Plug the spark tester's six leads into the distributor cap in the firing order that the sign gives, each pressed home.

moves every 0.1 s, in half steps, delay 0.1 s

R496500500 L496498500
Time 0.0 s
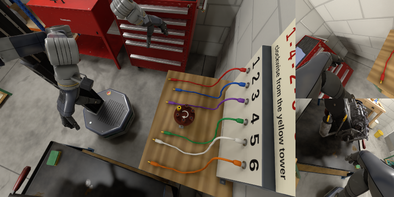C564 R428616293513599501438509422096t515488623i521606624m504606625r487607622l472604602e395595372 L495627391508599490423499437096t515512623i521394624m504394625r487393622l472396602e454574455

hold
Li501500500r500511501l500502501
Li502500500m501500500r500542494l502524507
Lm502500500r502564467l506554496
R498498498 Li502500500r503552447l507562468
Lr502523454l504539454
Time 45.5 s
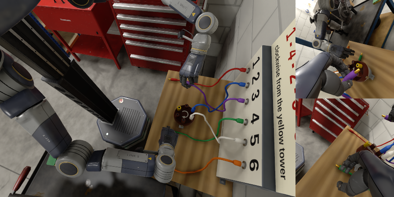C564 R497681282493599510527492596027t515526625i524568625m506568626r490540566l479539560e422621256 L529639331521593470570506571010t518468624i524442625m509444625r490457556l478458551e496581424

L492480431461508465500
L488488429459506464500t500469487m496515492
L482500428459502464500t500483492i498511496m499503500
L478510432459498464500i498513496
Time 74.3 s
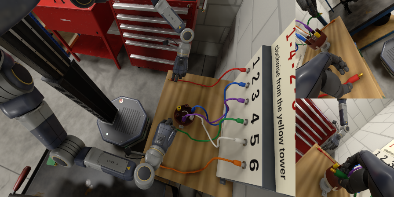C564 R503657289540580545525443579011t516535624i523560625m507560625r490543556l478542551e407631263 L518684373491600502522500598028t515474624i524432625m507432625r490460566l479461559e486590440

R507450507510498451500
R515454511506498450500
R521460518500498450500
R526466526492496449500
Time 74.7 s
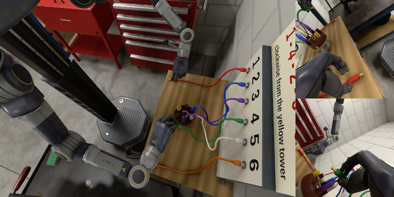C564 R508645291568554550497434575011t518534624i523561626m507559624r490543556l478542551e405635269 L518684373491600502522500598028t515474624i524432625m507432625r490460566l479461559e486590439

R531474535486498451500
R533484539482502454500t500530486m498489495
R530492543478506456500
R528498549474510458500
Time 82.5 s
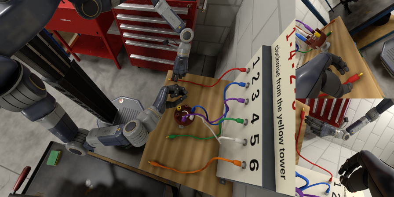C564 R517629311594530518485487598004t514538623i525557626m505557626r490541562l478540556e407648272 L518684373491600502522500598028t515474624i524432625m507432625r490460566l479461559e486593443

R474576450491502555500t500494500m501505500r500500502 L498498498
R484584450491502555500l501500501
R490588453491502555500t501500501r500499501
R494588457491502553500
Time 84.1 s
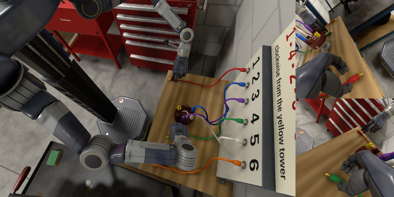C564 R509683285496600500499500600027t515526624i524568626m506568625r490540566l479539560e440623261 L518684373491600502522500598028t515474624i524432625m507432625r490460566l479461559e486593443

R498508498
R496518498500500498500
R496530498
R496536498500502498500
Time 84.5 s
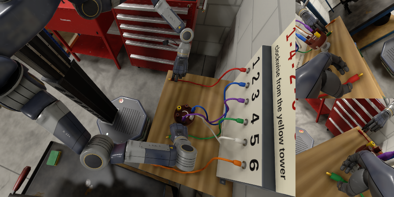C564 R509686285496600500499500600027t515526624i524568626m506568625r490540566l479539560e440624261 L518684373491600502522500598028t515474624i524432625m507432625r490460566l479461559e486593443

R498528500
R498518500
R498508500
hold
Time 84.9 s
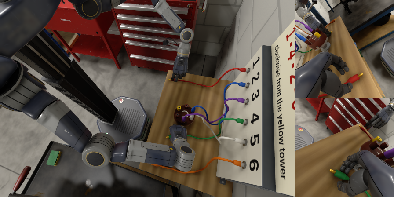C564 R509692284497600500500500600027t515526624i524568626m506568625r490540566l479539560e440625263 L518684373491600502522500598028t515474624i524432625m507432625r490460566l479461559e486593443

hold
Rt500504500i500495500m500496500
Rt500505500i500494500m500495500
Rt500505500i500494500m500495500
Rt500505500i500494500m500495500
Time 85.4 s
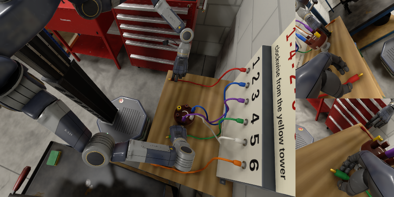C564 R509692284497600500500500600019t515529624i524563626m506564625r490540566l479539560e440625263 L518684373491600502522500598028t515474624i524432625m507432625r490460566l479461559e486593443

Rt500505500i500494500m500495500
Rt500505500i500494500m500495500
Rt500506498i499496499m500498499
Rt502518493i498491496m499493496r500500498l500500498
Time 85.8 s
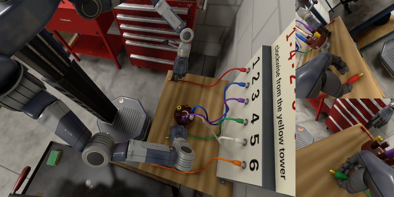C564 R509692284497600500500500600014t515531625i524559626m506560626r490540566l479539560e440625263 L518684373491600502522500598028t515474624i524432625m507432625r490460566l479461559e486593443

Rt503529488i497487494m499488494r500500497l500500497
Rt504531486i497484493m499486493
Rt504530487r500500497l501500497
Rr500500497
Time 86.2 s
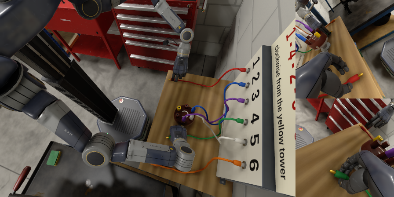C564 R509692284497600500500500600010t515534624i524559626m506560625r490540563l479539557e440625263 L518684373491600502522500598028t515474624i524432625m507432625r490460566l479461559e486593443

Rm499486493l501501498
Rr500500497l500500498
hold
R496494502r500501497l500500498
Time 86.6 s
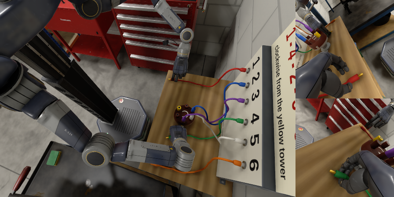C564 R509692284497600500500500600010t515534624i524558626m506560625r490540559l479539554e440625263 L518684373491600502522500598028t515474624i524432625m507432625r490460566l479461559e486593443

R496480502502502500500
R494462501506504501500
R490442503512512499500r500501498l500501499
R486430505518522502500
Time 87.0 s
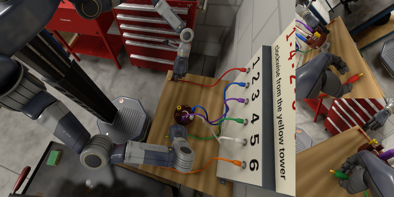C564 R508685285497600505504496600010t515534624i524558626m506560625r490541557l479540552e437626260 L518684373491600502522500598028t515474624i524432625m507432625r490460566l479461559e486593443

R482434504524528502500
R482446504528530502500i496483493r499501499l500501499
R484454505528532502500
R486458505528532502500
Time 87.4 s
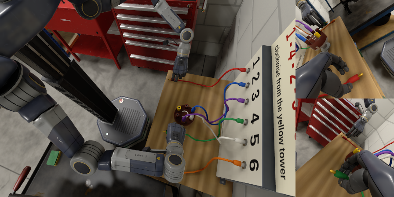C564 R505673286498598522524479595010t515534624i524559626m506560625r490542556l478541551e429630257 L518684373491600502522500598028t515474624i524432625m507432625r490460566l479461559e486593443

R488458505530532501500
R492456505530532499500
R498454504531530495500
R500454504531528495500
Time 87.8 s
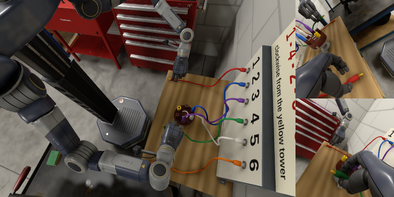C564 R504662289508589545547457577010t515534624i523559626m506560625r490543556l478541551e416638259 L518684373491600502522500598028t515474624i524432625m507432625r490460566l479461559e486593443

R504454504533528493500e473532530
R505454506533526491500
R507454507531526489500
R507458509529528486500
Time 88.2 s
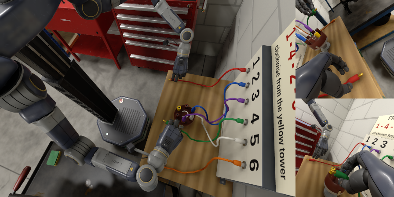C564 R506653290522577560557440556010t515534624i523559626m506559625r490543556l478541551e411644264 L518684373491600502522500598028t515474624i524432625m507432625r490460566l479461559e486593443

R507464511527528484500
R509470513523524484500
R507478511517518487500
R505486506509512493500
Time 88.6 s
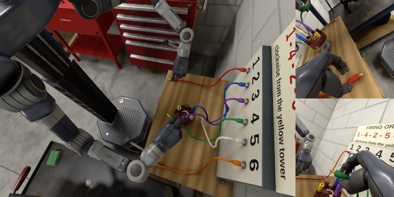C564 R509645293541561568558425532010t515534624i523559626m505559625r490543556l478541551e405649274 L518684373491600502522500598028t515474624i524432625m507432625r490460566l479461559e486593443

R502494502504506496500
hold
hold
hold
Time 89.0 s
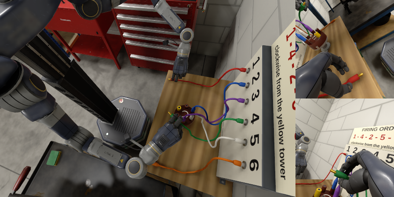C564 R510644293545558568558423527010t515534624i523559626m505559625r490543556l478541551e404651277 L518684373491600502522500598028t515474624i524432625m507432625r490460566l479461559e486593443

R502492504504506494500t505535483i497480491m500484492r500501500
R507486511509512491500t505536482m500483491
R513482517513518485500i496479491
R516480523516522481500i495480491
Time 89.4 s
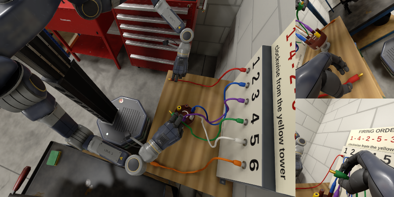C564 R511642295552553567555419520010t515534624i525558625m509560625r490543556l478541551e403652279 L518684373491600502522500598028t515474624i524432625m507432625r490460566l479461559e486593443

R518484528516526479500t505537481
R517488532516526477500
R515496533512526475500t506538481i492484493
R515500535506526472500
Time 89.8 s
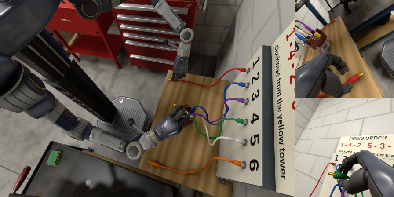C564 R516638301571535561544410500009t514533624i529554624m511560625r490543556l478541551e398654289 L518684373491600502522500598028t515474624i524432625m507432625r490460566l479461559e486593443

R515504539500526472500
R515508541494524471500
R512510543488524473500t507538481i494482492m495482491
R512508545482522474500
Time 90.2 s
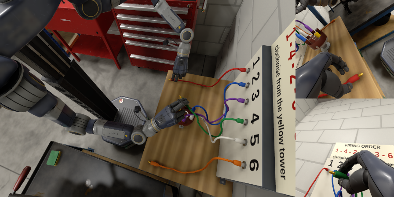C564 R521640310588517544522402496010t515533624i526557625m510559625r490543556l478541551e396655295 L518684373491600502522500598028t515474624i524432625m507432625r490460566l479461559e486593443

R508506547476518476500
R504506547472516478500
R502506542470514479500
R501508536467512483500
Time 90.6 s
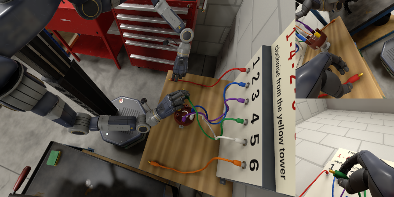C564 R523641319594510532507401511010t516533624i525557626m510559625r490543556l478541551e398655295 L518684373491600502522500598028t515474624i524432625m507432625r490460566l479461559e486593443

R500508528465508487500
R498508520463506489500
R497508512463504489500
R497508506465504491500
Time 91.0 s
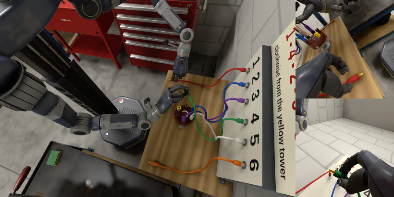C564 R524643324597508523499407536010t517533624i525558626m510558625r490543556l478541551e400655295 L518684373491600502522500598028t515474624i524432625m507432625r490460566l479461559e486593443

R500510502465504491500
R500510500468502493500
R498508500476502496500
R498502498484500497500
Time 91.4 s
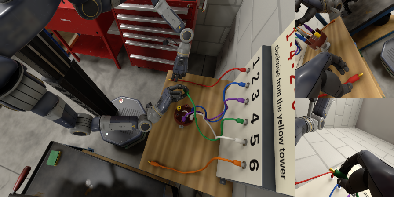C564 R524646325598508519495419558010t518533625i525558626m510557624r490543556l478541551e400655294 L518684373491600502522500598028t515474624i524432625m507432625r490460566l479461559e486593443

hold
hold
hold
R496502500492500499500
